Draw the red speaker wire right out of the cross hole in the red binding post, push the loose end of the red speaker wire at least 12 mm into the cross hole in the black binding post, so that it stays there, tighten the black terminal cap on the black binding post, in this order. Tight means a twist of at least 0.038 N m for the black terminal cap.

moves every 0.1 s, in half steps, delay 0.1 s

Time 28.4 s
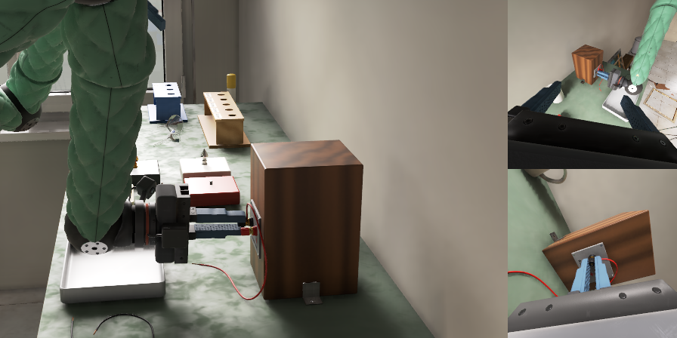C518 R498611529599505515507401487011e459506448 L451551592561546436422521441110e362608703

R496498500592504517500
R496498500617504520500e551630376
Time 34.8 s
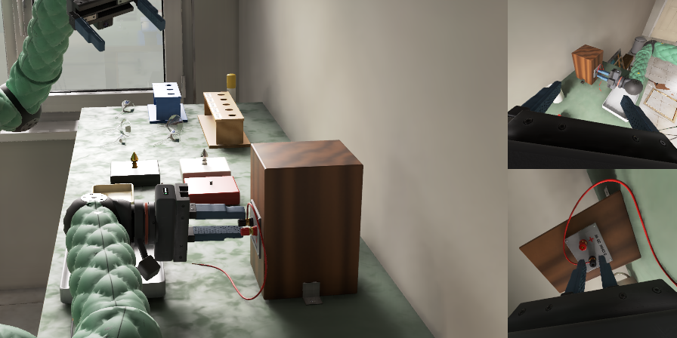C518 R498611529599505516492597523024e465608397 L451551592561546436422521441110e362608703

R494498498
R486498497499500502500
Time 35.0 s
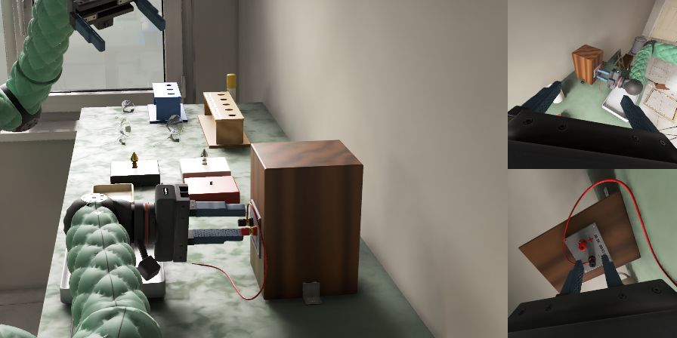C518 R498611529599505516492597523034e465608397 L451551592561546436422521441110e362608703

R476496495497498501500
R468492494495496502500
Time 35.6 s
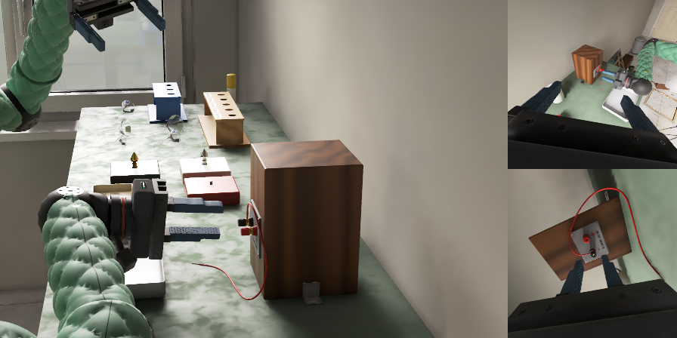C518 R487608528597511522486598510034e464602394 L451551592561546436422521441110e362608703

R472482493480488507500
R483486495488490504500
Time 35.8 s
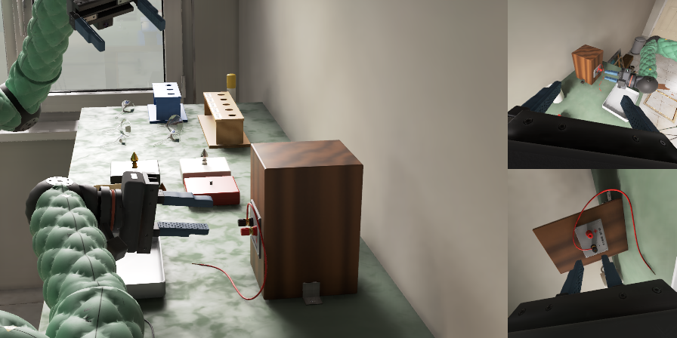C518 R484606527595516526483599502034e464599392 L451551592561546436422521441110e362608703

R491492496493494502500
hold
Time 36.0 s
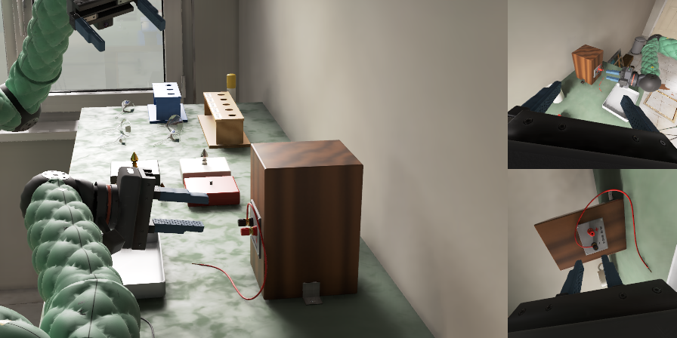C518 R483606527595517527483598498034e463597391 L451551592561546436422521441110e362608703

hold
hold
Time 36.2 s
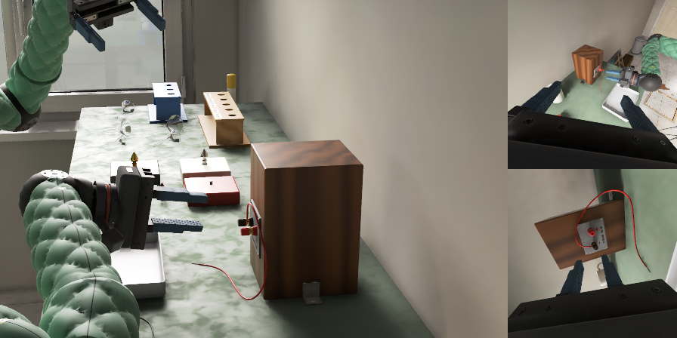C518 R483606527595518527482598498034e464597391 L451551592561546436422521441110e362608703

hold
hold
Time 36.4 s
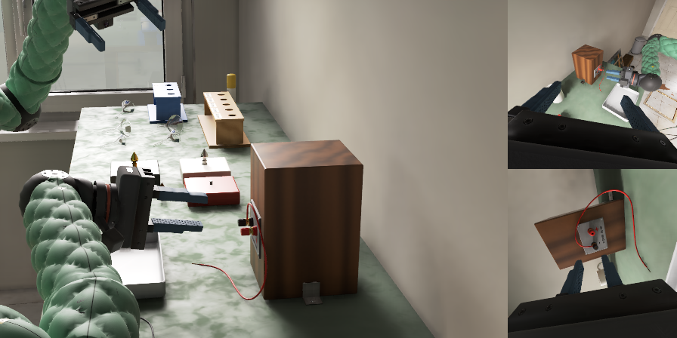C518 R483606527595517527482598498034e464597391 L451551592561546436422521441110e362608703

hold
hold
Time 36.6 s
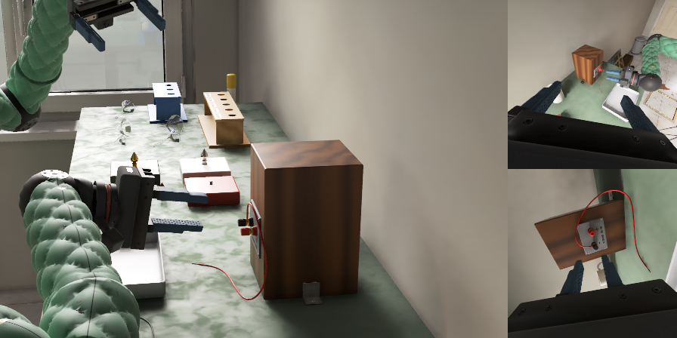C518 R483606527595517527482598498034e464597391 L451551592561546436422521441110e362608703

hold
hold
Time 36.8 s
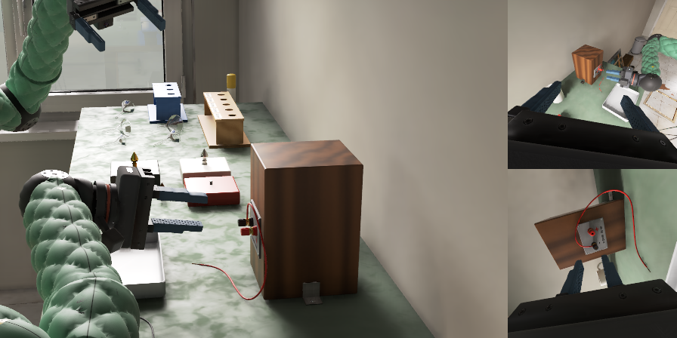C518 R483606527595517527482598498034e464597391 L451551592561546436422521441110e362608703

done
